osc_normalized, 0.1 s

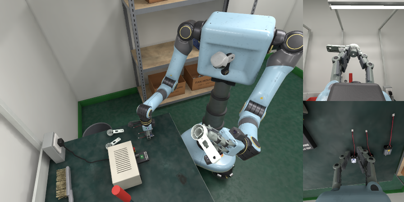R 448 -314 12, 0 1 -100, -82 -58 0, 20. L 680 32 547, 51 -55 66, -70 -71 -5, 19. Camera 967 66 942, -60 -38 -70, -47 88 -8

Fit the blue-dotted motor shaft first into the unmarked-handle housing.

[0.000, 0.000, 0.031, 0.001, 0.004, 0.000, 0.81, 0.000, 0.000, 0.000, 0.000, 0.000, 0.000, 0.81]
